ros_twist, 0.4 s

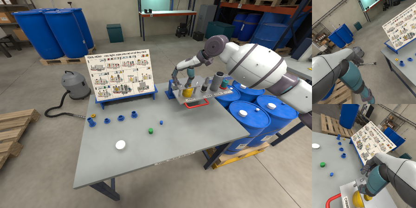R 746 -309 257, 0 0 -100, 69 72 1, 39, tips 21 28 153, 33 87 155, 9 87 155. L 635 544 434, 1 0 -100, -100 -1 -1, 119, tips 21 14 152, 30 -130 154, 6 -130 154. Base. Head -14 44. Camera 218 -20 647, 70 -18 -69, -24 -97 0

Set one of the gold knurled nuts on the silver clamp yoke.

right_twist: {linear: {x: 0.000, y: 0.000, z: 0.000}, angular: {x: 0.00, y: 0.00, z: 0.00}}
right_gripper: {position: 0.024}
right_thumb: {thumb_x: 0.000, thumb_y: 0.022, thumb_z: 0.000}
right_index: {index_x: 0.000, index_y: -0.019, index_z: -0.001}
right_middle: {middle_x: 0.000, middle_y: -0.023, middle_z: 0.000}
left_twist: {linear: {x: 0.000, y: 0.000, z: 0.000}, angular: {x: 0.00, y: 0.00, z: 0.00}}
left_gripper: {position: 0.119}
left_thumb: {thumb_x: 0.000, thumb_y: 0.000, thumb_z: 0.000}
left_index: {index_x: 0.000, index_y: 0.000, index_z: 0.000}
left_middle: {middle_x: 0.000, middle_y: 0.000, middle_z: 0.000}
cmd_vel: {linear: {x: 0.000, y: 0.000}, angular: {z: 0.000}}
head: {pan: 0.00, tilt: 0.00}
